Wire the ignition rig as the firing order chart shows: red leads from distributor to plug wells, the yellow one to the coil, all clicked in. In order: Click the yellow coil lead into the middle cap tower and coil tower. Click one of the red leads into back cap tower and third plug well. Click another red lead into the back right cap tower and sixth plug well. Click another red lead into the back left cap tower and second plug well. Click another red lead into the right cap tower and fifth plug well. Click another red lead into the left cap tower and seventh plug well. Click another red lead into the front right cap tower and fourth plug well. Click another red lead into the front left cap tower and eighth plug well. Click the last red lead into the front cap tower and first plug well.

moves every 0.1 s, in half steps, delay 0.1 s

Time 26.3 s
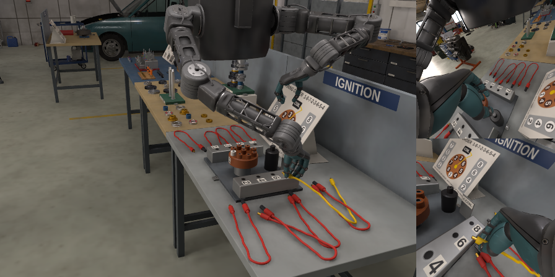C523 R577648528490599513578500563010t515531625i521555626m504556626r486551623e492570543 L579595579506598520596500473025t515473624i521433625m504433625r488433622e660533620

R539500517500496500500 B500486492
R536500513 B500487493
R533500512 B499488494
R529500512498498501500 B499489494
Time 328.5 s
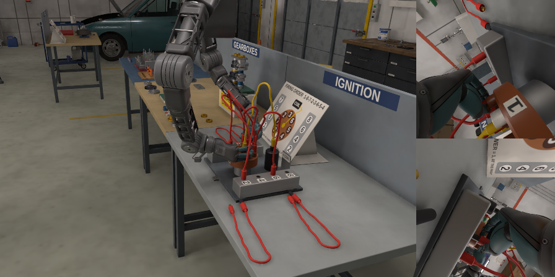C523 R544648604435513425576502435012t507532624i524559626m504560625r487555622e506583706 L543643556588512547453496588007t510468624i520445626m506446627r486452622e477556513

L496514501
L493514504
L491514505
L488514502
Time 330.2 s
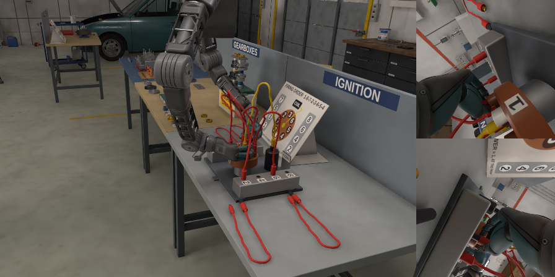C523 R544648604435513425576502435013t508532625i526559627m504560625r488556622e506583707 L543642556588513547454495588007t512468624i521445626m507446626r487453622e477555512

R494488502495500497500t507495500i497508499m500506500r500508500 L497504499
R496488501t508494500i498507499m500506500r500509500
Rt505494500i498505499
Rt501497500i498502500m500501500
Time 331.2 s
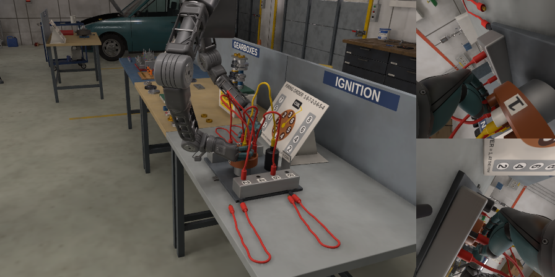C523 R544646605435512425576500435023t515528624i521566625m504566625r487567622e505583708 L543642556588513547454495588007t512468624i521445626m507446626r487453622e477555512

R499502498t500505500i500495500m500495500r500495500
Rt500504500i500495500m500495500r500495500
Rt500505498i500497499m500499499r500494500
Rt502515495i500492497m500497498
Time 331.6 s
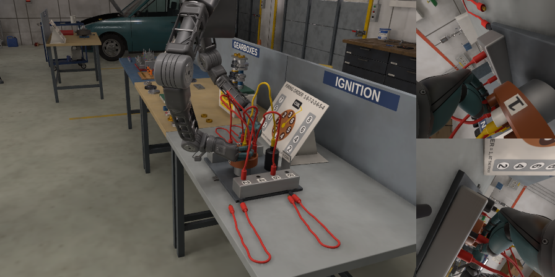C523 R544646604435512425576500435016t515530625i521561626m504562626r487559622e505583707 L543642556588513547454495588007t512468624i521445626m507446626r487453622e477555512

Rt503525490i500488495m500494497
Rt503526490i499485495m500492497
hold
Rt504531486i499481493m500490496
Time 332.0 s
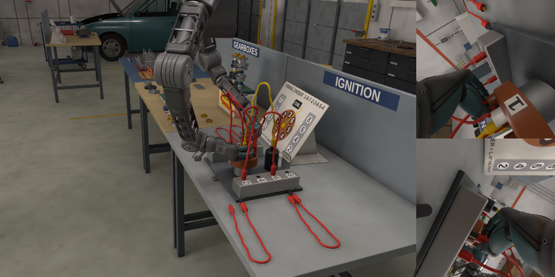C523 R543646604435512425576500435014t515533624i521561625m504562625r487557622e505583707 L543642556588513547454495588007t512468624i521445626m507446626r487453622e477555512

R500504500t504533484i499480491m501489495r500498500
R500510500t505534484i499479491m501488495
R500518500
R499526503
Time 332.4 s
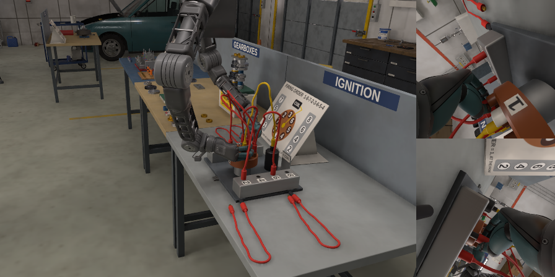C523 R544647604435512425576500434013t513534623i519561625m504562625r487558622e505584706 L543642556588513547454495588007t512468624i521445626m507446626r487453622e477555512

R497530505
R496532506
R496532506
R493532504
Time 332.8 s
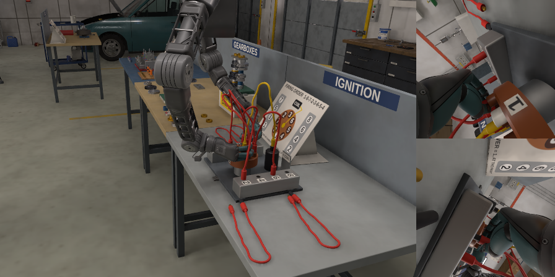C523 R544649604435510425575499434012t506534623i518560625m504562625r486559623e506584704 L543642556588513547454495588007t512468624i521445626m507446626r487453622e477555512

R493530504t512534484i502479491m501487495r501496499
R493530504r502491497
R493530504506500500500
hold
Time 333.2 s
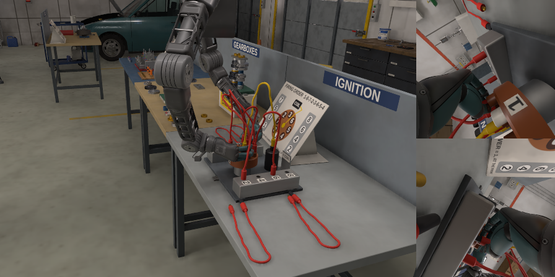C523 R545649604435510425575498434012t504532623i524557625m505560625r486559623e507584702 L543642556588513547454495588007t511468624i521445626m507446626r487453622e477555512

L496504499
R490528508
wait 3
R489528506
R487532506
R487534506
hold
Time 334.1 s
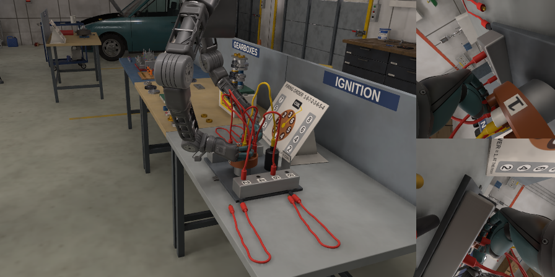C523 R545650604435510425575497434012t504532623i525557624m505560625r486558623e507584702 L543642556588513547454495589007t511468624i521445626m507446626r487453622e477555512

R487534506i495483493
hold
hold
hold
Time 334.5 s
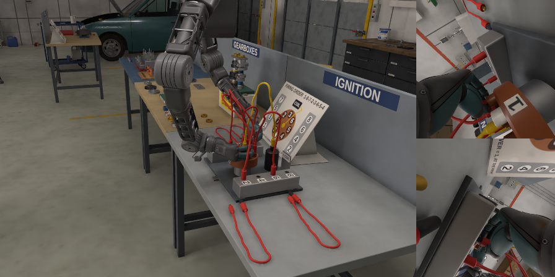C523 R545650604435510425575497434012t502532622i519557625m505560625r485559623e507584702 L543642556588513547454495589007t511468624i521445626m507446626r487453622e477555512

hold
R483522506
R479516507
R478516509
R477518512
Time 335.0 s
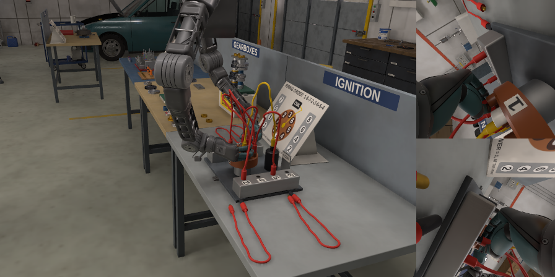C523 R544650604435511425576498435012t503533622i519559625m505560625r485559623e506584704 L543642556588513547454495588007t511468624i521445626m507446626r487453622e477556512

R483516514t514536485i501479491
R489510512
R494512513t511534485i500476489
R497514511
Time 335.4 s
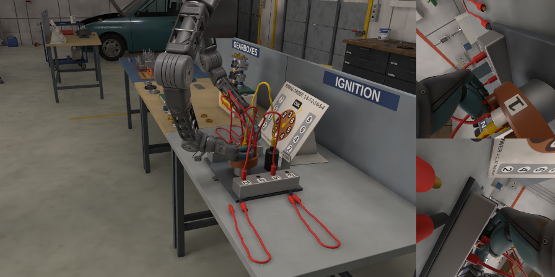C523 R543651605435512425576499435013t507534623i522562626m505562626r486559623e506584704 L543642556588513547454495588007t511468624i521445626m507446626r487453622e477556512

R500514506
R501514504
R498514501
R496514499
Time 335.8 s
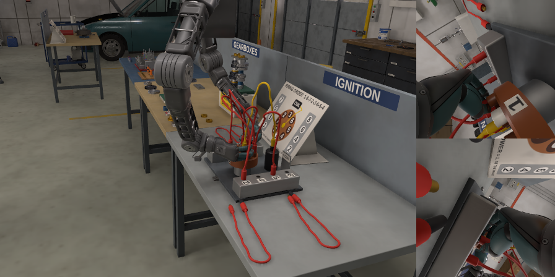C523 R544651605435511425575499434012t507533623i526559625m505561626r487558623e507584703 L543642556588513547454495588007t511468624i521445626m507446626r487453622e477556512

R494514500
R489514499
R486514502
R485514505
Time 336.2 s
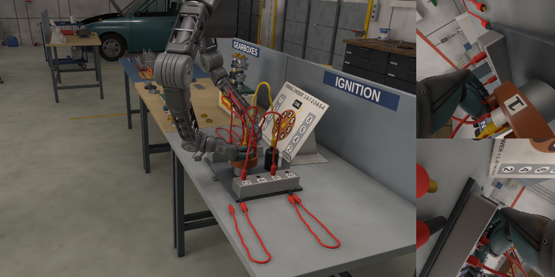C523 R544651604435511425575498434012t506532623i526558625m505560625r487558623e507584702 L543642556588513546454495589007t511468624i521445626m507446626r487453622e477555512

R487514506
R490514508
hold
Rt510536483i493477489
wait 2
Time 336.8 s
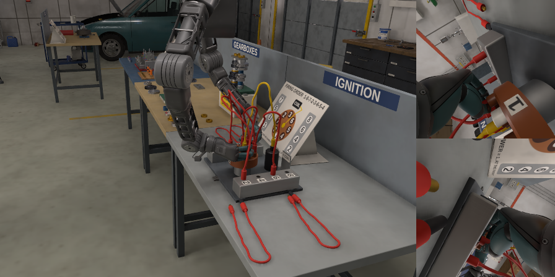C523 R544651605435511425576498434012t506533623i525559625m505560625r487558623e506584703 L543642556588513547454495588007t511468624i521445626m507446626r487453622e477556512

R495506504t506519494i497488496m500494498r501496499
R498498501t501500500i501500500m500499500r500499500
R498490501t500498500i502502500m500502500r500502500
R497484499t500496500i502503500m500504500r500505500
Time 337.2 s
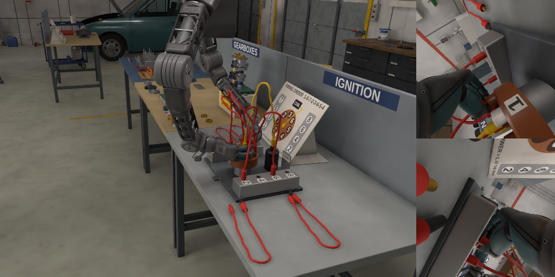C523 R544651605435512425575500434016t507530624i526561626m506561626r487558623e506584704 L543642556588513547454495589007t511468624i521445626m507446626r487453622e477556512

R497486499t501494500i500506499m500507499r500512499
Rt505495500i497506499m499505499r501508499
R498500501t507498501i497504500m499502500
Ri497501500
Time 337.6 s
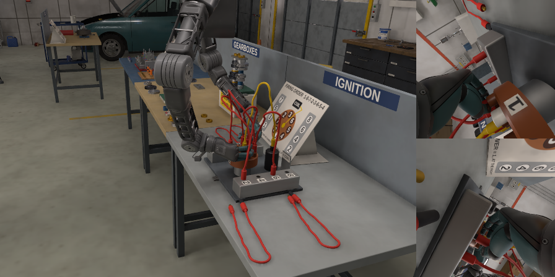C523 R544649605435512425575500434027t511525624i524567625m505567625r487568622e506584705 L543642556588513547454495589007t511468624i521445626m507446626r487453622e477555512

Rt503502500i497499500
Ri498499500
Rt501501500
Rt501504501i500497501m499494500r500494500
Rt501504500i500496500
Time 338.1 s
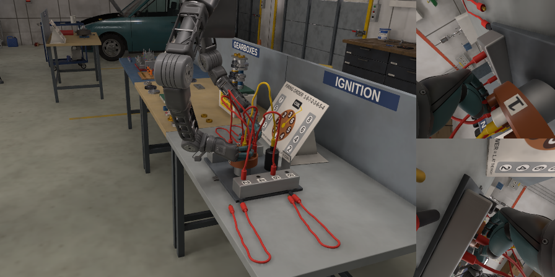C523 R544649605435512425575500434025t514527624i521566625m505567626r488568622e506584705 L543642556588513547454495589007t511468624i521445626m507446626r487453622e477556512

R497502499t501505500i500495500m500494500r500494499
Rt500506500i500494500m500494500r500494499
Rt501500500m500499499r500494500
Rt500502500i500499500m500498499r500494500
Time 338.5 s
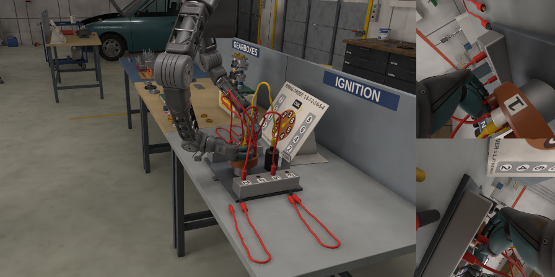C523 R544649605435512425575500434016t514530625i521561626m504561626r488559621e506584705 L543642556588513547454495589007t511468624i521445626m507446626r487453622e477555512

Rt501512496i499495497m500496497
Rt502522492i499490495m501493497
Rt503529488i499484494m501489496r500498500
hold
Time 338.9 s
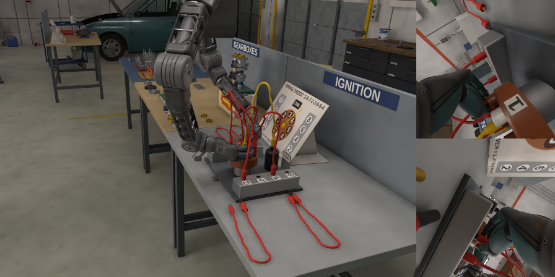C523 R544649604435512425575500434013t515532624i521560625m504561625r488555622e506584705 L543642556588513547454495589007t511468624i521445626m507446626r487453622e477556512

Rt503527489
Rt504534485i499481492m500488495
R498504501t505536483i499480491m500487494
R498510501i499479491
R498514501
R497520503
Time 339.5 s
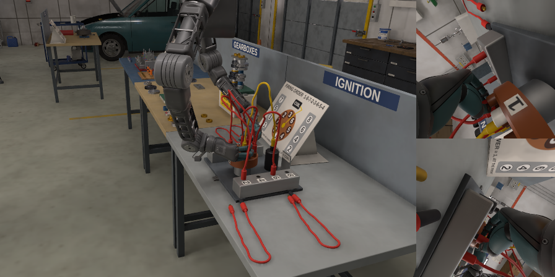C523 R544649604435511425575500434013t514532624i524559625m503560626r487555622e506584704 L543642556588513547454495589007t511468624i521445626m507446626r487453622e477555512

R496524506
R496526506t506538482m501486494r500497500
R494526506
R494526506
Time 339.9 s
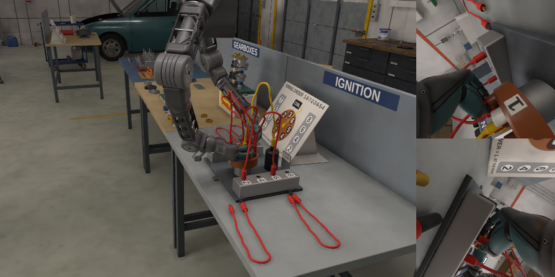C523 R544650604435510425575498434012t511532624i525558625m502560626r487555623e507584703 L543642556588513547454495588007t511468624i521445626m507446626r487453622e477555512

R494526506
hold
hold
hold
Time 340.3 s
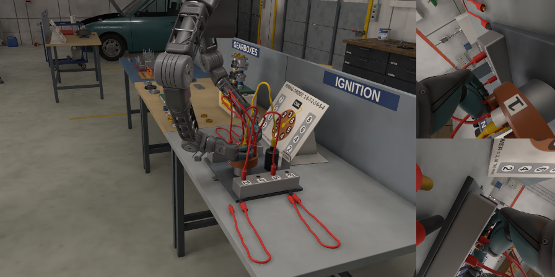C523 R544651604435510425575498434012t509532624i525558625m502559626r487555623e507584702 L543642556588513547454495588007t511468624i521445626m507446626r487453622e477556512

R491522505
R491524505
R490526503
R491528505
R491528505
hold
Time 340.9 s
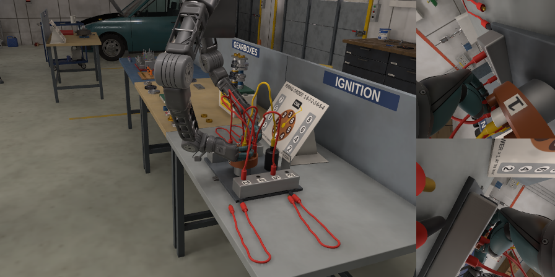C523 R544651604435510425575498434012t507531624i525557625m502559626r487555623e507584701 L543642556588513547454495588007t511468624i521445626m507446626r487453622e477555512

hold
hold
R487520504
R482516504
R481516506
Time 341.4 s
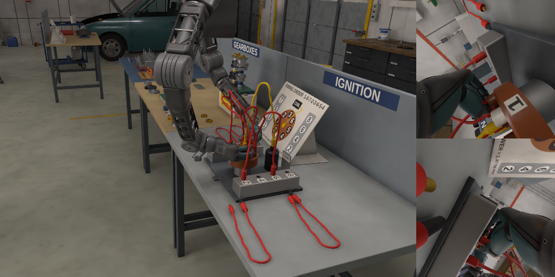C523 R544651604435511425575498434012t508532624i525558625m502559626r487555623e506584702 L543642556588513547454495588007t511468624i521445626m507446626r487453622e477556512

R480518509
R483518512
R486518515
R490518516
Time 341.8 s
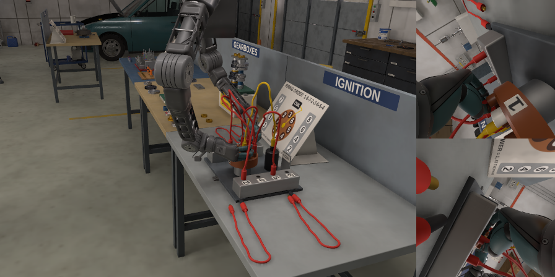C523 R544651605435511425576498435012t510533624i526560625m502560626r487555623e506584703 L543642556588513547454495588007t511468624i521445626m507446626r487453622e477556512

R496516514
R499516509
R502516506
R501514502
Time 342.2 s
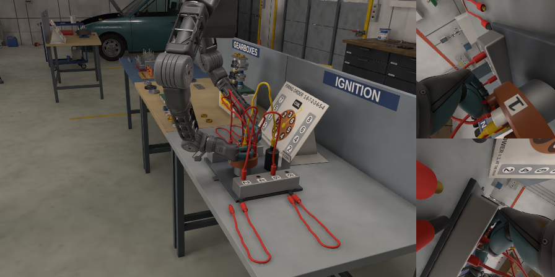C523 R544652605435511425575499434012t509533624i526559625m502560626r487555623e507584702 L543642556588513547454495588007t511468624i521445626m507446626r487453622e477556512

R497514499
R493514498
R489514499
R488514502
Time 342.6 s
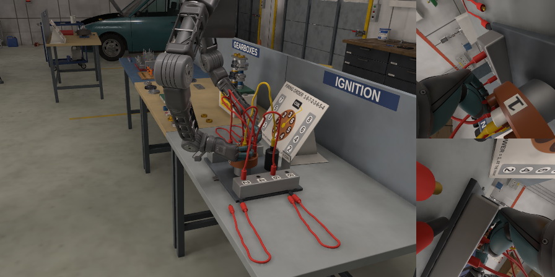C523 R544652604435511425575499434012t509532624i525558625m502559626r487555623e507584701 L543642556588513546454495589007t512468624i521445626m507446626r487453622e477555512

R487514504
hold
R489516506
hold
